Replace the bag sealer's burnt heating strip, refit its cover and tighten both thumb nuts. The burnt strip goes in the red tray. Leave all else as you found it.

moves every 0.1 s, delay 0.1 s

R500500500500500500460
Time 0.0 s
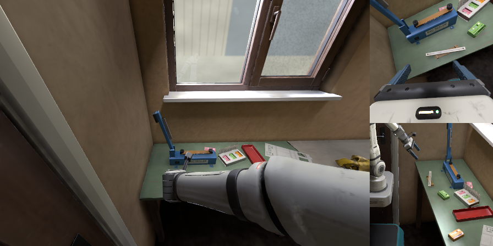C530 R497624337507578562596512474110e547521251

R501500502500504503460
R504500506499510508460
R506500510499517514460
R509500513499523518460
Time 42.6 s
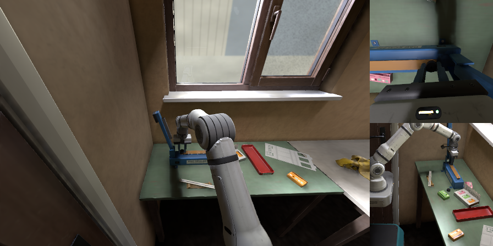C530 R494650406498600500404498471027e520551325

R500499498502442502500
R501499498502443502500
R501499498502443501500
R501499499502442501500
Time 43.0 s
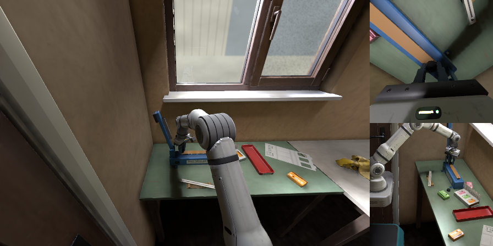C530 R494650406496600500454499411027e520551325

R501499499502442500500
R501499499502442500500
R502499500503443500500
R501499500504443501500
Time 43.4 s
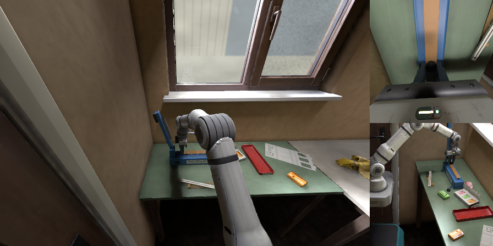C530 R494650405497600499540500409027e520552325

R501499500504443501500
R501499501504442501500
R501499501504442501500
R501499501504444502500
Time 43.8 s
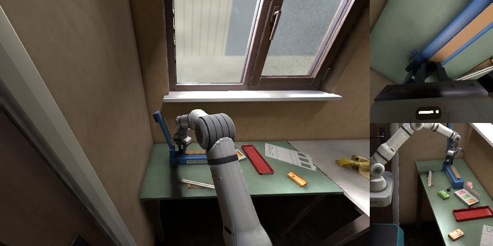C530 R494650405497600498590502456027e520552325

R500499501503451502500
R500499501503462502500
R500499501502478502500
hold
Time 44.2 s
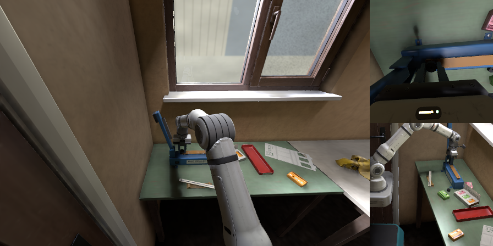C530 R494650405498600499599502510027e520552325

hold
R500499501501500502510
R500499501501500502508
hold
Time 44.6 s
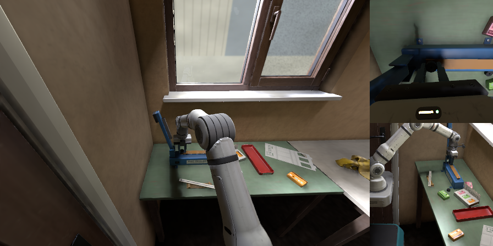C530 R494650406497600500599503511037e520551325

R500500500
R499500500500501501500
R499500500500510501500
R500500500499523500500
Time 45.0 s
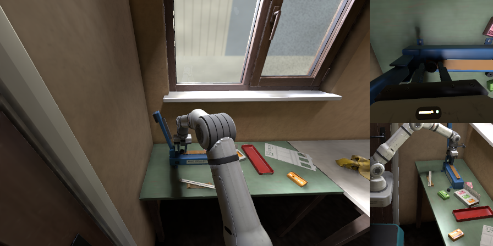C530 R494650406496600500600504506035e521551325

R500500499499538500500
R500500500498549500500
R500500500498555500500
R500500500498557499500
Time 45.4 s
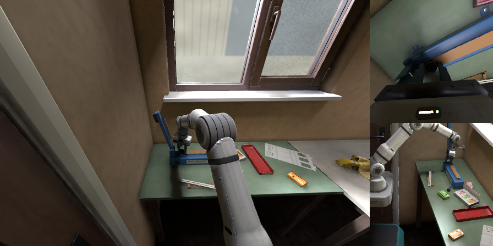C530 R494650406496600500584504447035e521551325

R500500499498557499500
R500499499498557500500
R500499500498557500500
R500500500498557500500
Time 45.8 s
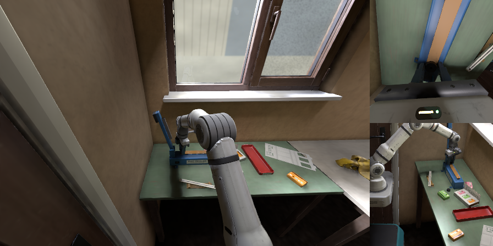C530 R494650406496600500511501401035e521551325

R500500500498557500500
R500500500497558500500
R500499500497558500500
R500500500498557499500
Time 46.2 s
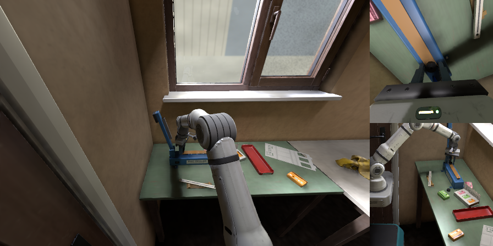C530 R494650406496600500445498417035e521551325

R500500500498557499500
R500500500498557500500
R500500500498557500500
R500499499498557500500
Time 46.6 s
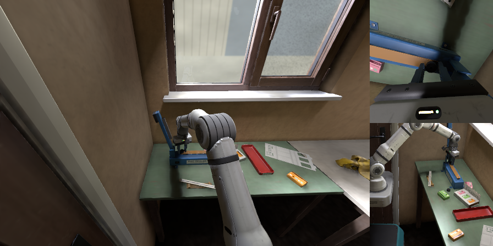C530 R494650406496600500402496481035e521551325

R500499499498557500500
R500500500498557500500
R500500500498553500500
R500500500498545500500
